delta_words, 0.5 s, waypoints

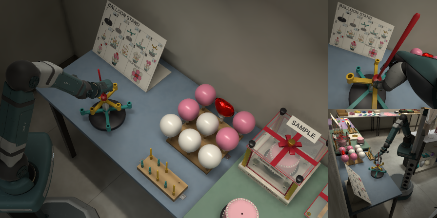R -265 1404 1087, -19 94 29, 84 0 55, 24, tips 15 20 124, 15 74 126, 7 44 74. Base. Camera 1597, 1 82 58, 100 -1 0

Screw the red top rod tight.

R right 1 down 32 open 1t500500500i500500499m500500500
